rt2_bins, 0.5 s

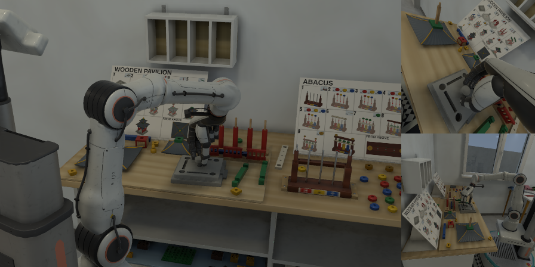R 563 8 73, -4 -2 -100, 62 79 -4, 36, tips 21 38 177, 34 95 178, 9 94 178, -14 60 80, -31 58 73. Base. Camera -636 -694 751, 79 46 -39, 51 -86 1

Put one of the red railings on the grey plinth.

0 133 126 139 128 127 124 177 128 130 128 128 126 128 128 127 128 128 126 136 129 125 135 128 128 128
